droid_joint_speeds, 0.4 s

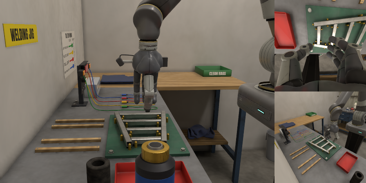R joints 9 11 1 125 -18 50 71, 475 -74 175, 1 -5 -100, 1 -100 6, 48, tips 0 -37 176, 30 35 178, 0 35 178, -30 35 178. Torso joints 809. Base. Camera 548 740 417, -5 -97 -25, -100 5 0

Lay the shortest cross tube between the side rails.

[0.00, -0.03, 0.00, -0.01, -0.01, 0.04, -0.02, 0.68, 0.000, 0.000, 0.000, 0.000, 0.000, 0.000, 0.000, 0.000, 0.000, 0.000, 0.000, 0.000, 0.000, 0.000, 0.000, 0.000]
